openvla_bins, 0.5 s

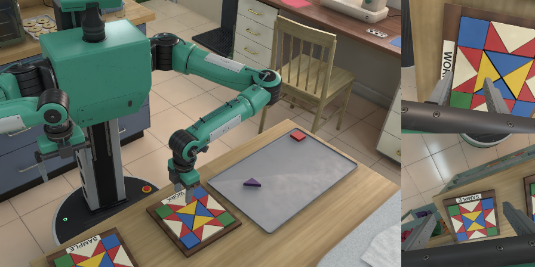R -364 98 1166, -4 78 62, 86 -29 41, 110. L -57 195 1383, -4 78 62, 60 52 -61, 50. Base. Camera 1853, 4 -79 -62

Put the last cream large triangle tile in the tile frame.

128 128 128 128 128 128 255 159 90 90 128 128 128 255 128 128 128
